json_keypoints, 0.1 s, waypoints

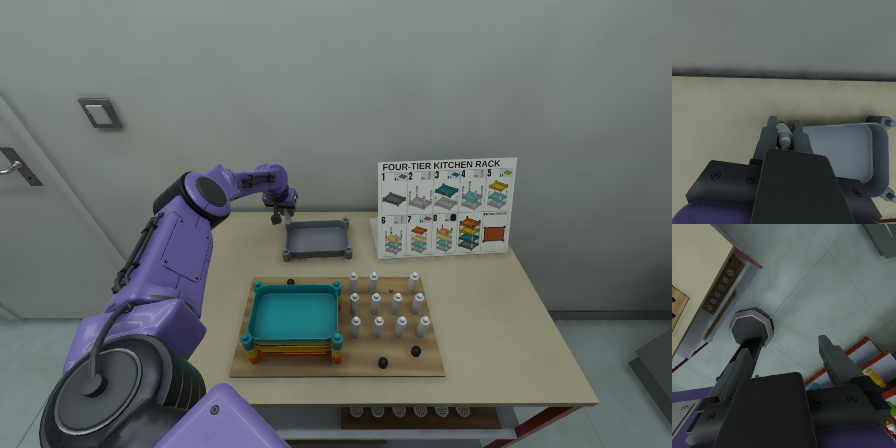R 370 -456 474, 0 0 -100, 0 -100 0, 94. L 609 635 81, 37 19 -91, 47 -88 1, 22. Base. Head 38 44. Camera 112 47 734, 58 44 -69, 61 -79 0
{"right": {"points": [369.4, -456.5, 594.0, 369.6, -399.2, 474.1, 369.7, -513.2, 473.9]}, "left": {"points": [564.4, 612.0, 190.4, 618.8, 616.8, 81.5, 599.1, 653.3, 81.2]}, "base": [0.0, 0.0, 0.000], "head": [0.656, 0.761]}

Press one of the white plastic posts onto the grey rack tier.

{"right": {"points": [372.4, -453.4, 595.1, 372.3, -396.3, 475.2, 372.4, -510.3, 475.1]}, "left": {"points": [564.1, 611.8, 193.0, 612.3, 625.2, 83.5, 602.9, 642.8, 83.3]}, "base": [1.1, 0.0, 0.001], "head": [0.654, 0.761]}
